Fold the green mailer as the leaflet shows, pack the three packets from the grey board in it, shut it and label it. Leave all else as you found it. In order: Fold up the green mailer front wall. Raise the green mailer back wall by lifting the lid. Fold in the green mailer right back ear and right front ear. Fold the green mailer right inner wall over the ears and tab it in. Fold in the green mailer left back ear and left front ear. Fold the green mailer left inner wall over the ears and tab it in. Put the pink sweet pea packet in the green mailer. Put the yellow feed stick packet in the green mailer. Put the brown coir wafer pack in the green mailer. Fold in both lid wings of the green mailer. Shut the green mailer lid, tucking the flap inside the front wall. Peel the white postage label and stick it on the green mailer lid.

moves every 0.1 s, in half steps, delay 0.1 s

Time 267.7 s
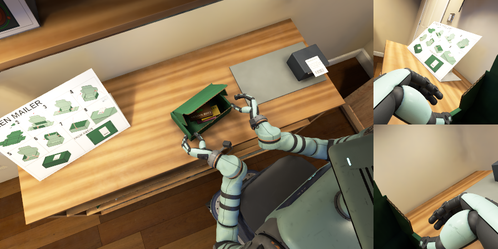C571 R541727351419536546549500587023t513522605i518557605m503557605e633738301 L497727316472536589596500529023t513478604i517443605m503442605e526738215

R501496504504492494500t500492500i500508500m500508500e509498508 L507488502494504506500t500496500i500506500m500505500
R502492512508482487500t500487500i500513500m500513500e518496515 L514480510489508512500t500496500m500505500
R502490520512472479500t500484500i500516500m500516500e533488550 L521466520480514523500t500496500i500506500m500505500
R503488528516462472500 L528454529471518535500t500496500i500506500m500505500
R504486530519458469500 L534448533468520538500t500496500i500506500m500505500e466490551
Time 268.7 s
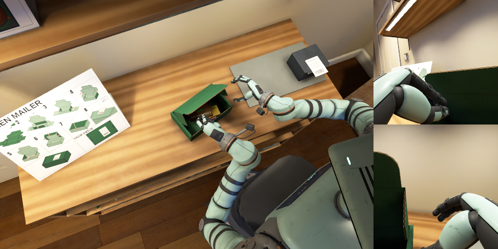C571 R541723363426566511481464591060t513503605i518575605m503576605e651715341 L511707329470561573582556486000t513468605i517458605m503457606e513733238

R500488527519458467500 L536446533466524538500t500495500e480470568
R499486528519458467500 L535446531466522538500t500496499i500502499m500502499e482466569
R498486526519458467500 L533448531468522538500t500496498i500503499
R498486526519458467500 L532452527469520535500i500502499
R498486526519458467500 L523462520477516526500t501495498i500502499
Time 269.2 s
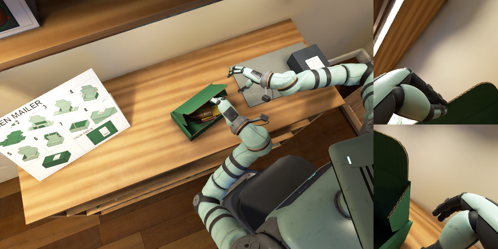C571 R541722370449586500436462567060t513503605i518575605m503576605e653686360 L520693339460570558551570451000t512467604i518459605m503459605e510723257

R497486524519458467500 L514474512487510517500
R495486525517456467500 L508486504494506508500
R493488525517456469500
R487494525517454474500
R478500528514450479500 Lt501495499
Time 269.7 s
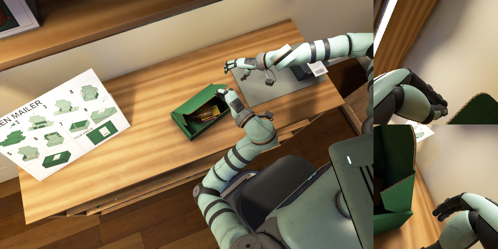C571 R540720378476597500407477527060t513503605i518575605m503576605e642661367 L522690341457571556543571444000t512467604i518460605m503459605e509721261

R464504531512448486500e437500512 Li500501500
R455510529508446491500e439560507 Li501500500
R450518527503444497500 Li500500499
R445520526500444500500 Lt501496499
R439524513501446502500 Lt500497499i499500500
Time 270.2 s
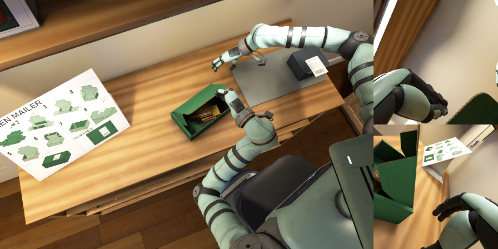C571 R526725388484599494406483470060t513503605i518575605m503576605e621672368 L522690341457571556543571444000t512467605i518460605m503459605e509721261

R434526496501452502500
R433526474503464501500
R436526453502476499500
R445524446502484499500 L501496496500500500500
R453522446502488499500
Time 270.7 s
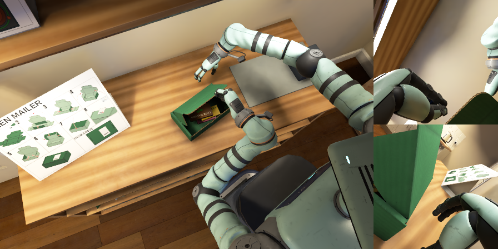C571 R510733379486598490418482446060t513503605i518575605m503576605e594680359 L522690341457571556543570444000t512466604i517459605m503459605e509721261

R469524455502492499500
R487526466500496500500 Li500502499
R498524475
R505520482
R505510488
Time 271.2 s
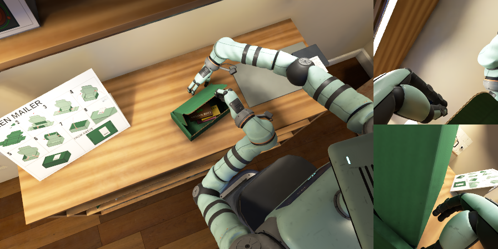C571 R506741371486598489420483443060t513503605i518575605m503576605e590685356 L522690341457571556543570444000t511467605i518460605m503459605e509721261

hold
hold
Lt501496498i501499500
hold
hold
Li500499500
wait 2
L497510503
L490524508
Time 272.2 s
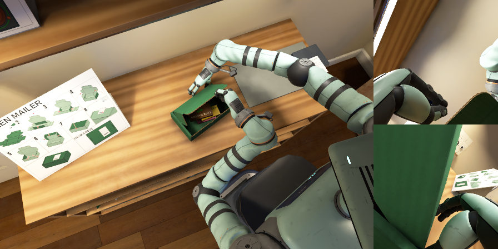C571 R506741371486598489420483443060t513503605i518575605m503576605e591685356 L522691341457571556543570444000t512467604i518460605m503459605e509721260

L488528508e476500491
L493526504503498501500
L505526490508500504500t501497499
L515530476511500507500
L519536473512500511500
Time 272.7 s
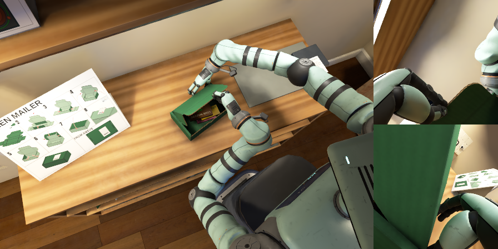C571 R506741371486598489420483443060t512503605i517575605m503576605e591685356 L522699340454567559541575448000t512468604i518460605m503461603e505723255

R501496497 L519538473514500510500
L519544473514500510500t501492498i500501499m500500501e487510466
L519548473514500510500t502488496i500504498m500501500e488510468
Rt501500499i502501500 L517552475513500508500t501490497i500503499m500500501e493510471
L513552481511500509500t502490497
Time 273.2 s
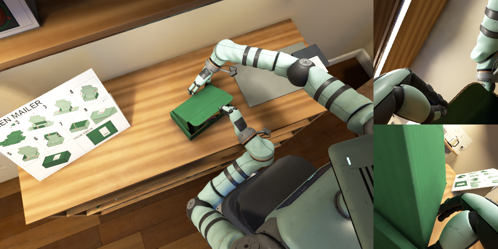C571 R506741371486598489420483443060t512503605i517575605m503576605e591685356 L527709333449554566533584457000t512467604i518462604m503461603e503726246

L505552490512500511500t502489496i499503498
Rt502499500 L498550501514500510500m500500501
Ri503501500 L490544514511500507500i498505498
L479538526506500506500t502492498i498506498
Rt505499501i504502500 L474530531t501493498
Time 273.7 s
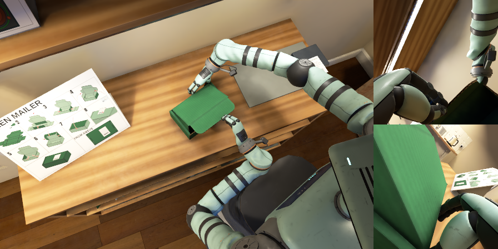C571 R506741371486598489419483443060t511503604i515575605m503576605e590685356 L528721332444542572526591467000t512466604i518460605m504463602e503728243

Ri504502500 L479524526m500500501e490490514
L483518520i500503499m500498501
Ri503501500 L487512517t502491497i500504498
L490506509t502490497m500499500
Lt502489497i499505498m500501500e494494508
